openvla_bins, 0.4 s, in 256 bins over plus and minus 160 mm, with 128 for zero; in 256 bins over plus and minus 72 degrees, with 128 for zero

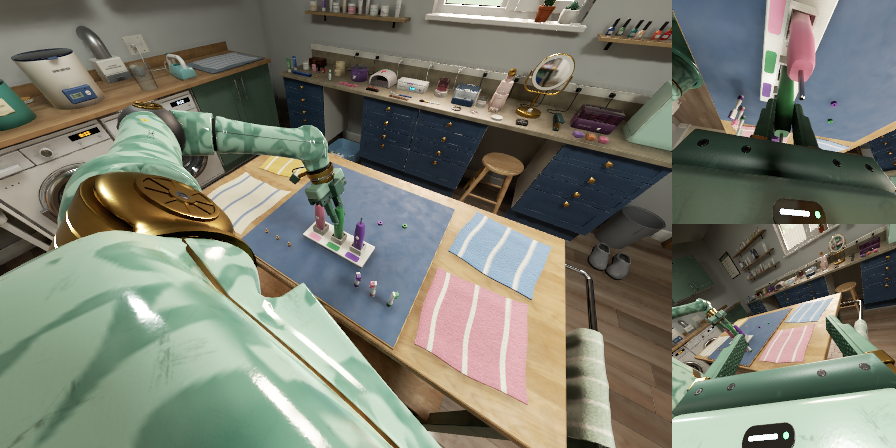R 421 348 165, 7 -72 69, 97 21 12, 110. L 5 -25 641, 32 76 57, 55 -64 54, 23. Base. Camera 601, 0 -66 -75

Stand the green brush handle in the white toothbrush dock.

128 128 128 128 128 128 255 128 136 137 128 128 128 102 128 128 128
